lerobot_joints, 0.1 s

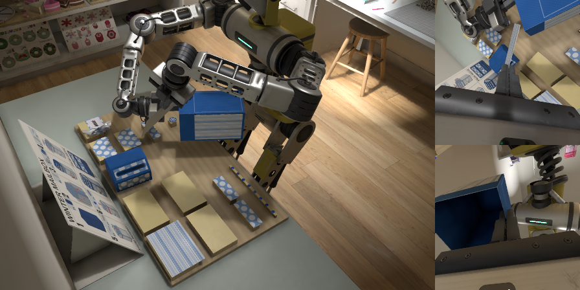R joints 88 16 -123 68 6 99 57, 336 -9 165, -87 50 0, -50 -87 0, 2. L joints 114 42 -92 88 -57 83 -109, 475 122 320, 4 -44 -90, -37 83 -43, 0. Torso joints 381. Base. Camera 854 924 1018, -41 -59 -70, -83 56 2
{"right_j1.pos": 88.5, "right_j2.pos": 15.9, "right_j3.pos": -123.5, "right_j4.pos": 68.5, "right_j5.pos": 6.4, "right_j6.pos": 98.8, "right_j7.pos": 57.5, "right_grip.pos": 2, "left_j1.pos": 114.1, "left_j2.pos": 42.0, "left_j3.pos": -92.3, "left_j4.pos": 87.7, "left_j5.pos": -56.7, "left_j6.pos": 83.0, "left_j7.pos": -109.3, "left_grip.pos": 0, "t1.pos": 380.6, "forward.pos": 0.0, "left.pos": 0.0, "turn_left.pos": 0.0}

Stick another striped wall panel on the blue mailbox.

{"right_j1.pos": 88.4, "right_j2.pos": 15.9, "right_j3.pos": -123.5, "right_j4.pos": 68.4, "right_j5.pos": 6.5, "right_j6.pos": 98.8, "right_j7.pos": 57.5, "right_grip.pos": 0, "left_j1.pos": 111.9, "left_j2.pos": 45.0, "left_j3.pos": -87.4, "left_j4.pos": 94.6, "left_j5.pos": -46.8, "left_j6.pos": 85.3, "left_j7.pos": -121.2, "left_grip.pos": 0, "t1.pos": 380.7, "forward.pos": 0.0, "left.pos": 0.0, "turn_left.pos": 0.0}
